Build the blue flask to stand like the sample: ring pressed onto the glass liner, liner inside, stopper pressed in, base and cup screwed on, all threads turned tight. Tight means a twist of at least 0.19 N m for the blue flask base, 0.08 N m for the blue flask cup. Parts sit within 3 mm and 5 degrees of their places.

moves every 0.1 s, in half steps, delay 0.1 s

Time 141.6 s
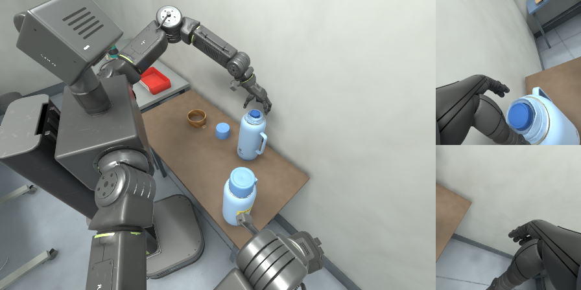C551 R537615268500600500592500538081t513490603i518589604m503590605r489590602l476588586e462604219 L539635407499600500404499528081t512508603i520413605m505412605r492467555l482468550e453567447

L499498503499488498500
hold
hold
hold
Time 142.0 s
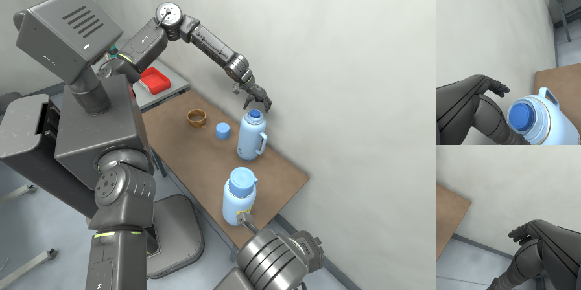C551 R537615269500600500592500538081t513490603i518589604m503590605r489590602l476588586e462603219 L539635407500600500401500513081t512508603i520413605m505412605r491467555l482468550e454566446

L495518498
L495538498e509530507
L495552498e512546511
L496550499e510546511
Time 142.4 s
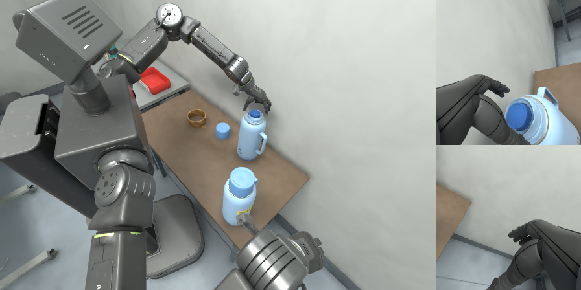C551 R537615268500600500592500538081t513490603i518589604m503590605r489590602l476588586e462603219 L539637407500600500401500513081t512508603i520413605m505412605r491467555l482468550e455567446

L496534501
hold
hold
Lt500494501i500503500m500503500
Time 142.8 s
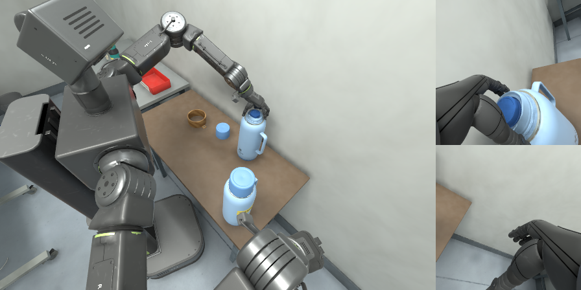C551 R537615268500600500592500538081t513490603i518589604m503590605r489590602l476588586e462604219 L539644407500600500401500513081t512508603i520413605m505412605r491467555l482468550e456573448

L496500501t500488501i500509500m500508500
Lt500485501i500512500m500512500
Lt500488500i500512500m500512500
Lt500499500i500501500m500501500
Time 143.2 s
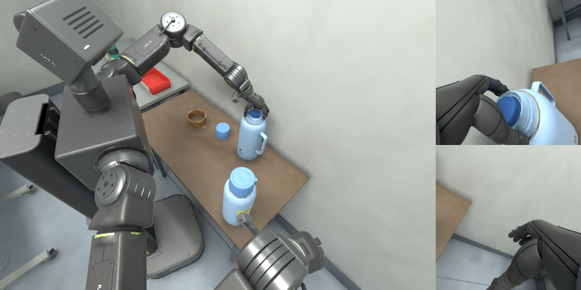C551 R537615268500600500592500538081t513490603i518589604m503590605r489590602l476588586e462604219 L538644407500600500401500513066t512499605i520421605m505420605r491467555l482468550e456573448

Lt501486500i499506501m500505500r500499499l501499499
Lt502471498i499513501m500511499r500500498l501500498
Lt502463494i499519500m500517498r500500497l501500498
L498500501m499518498l501500498
L498506501t503464493i499521499m499519497r500500498l501500498
L498510501500502500500r500500498l500500498
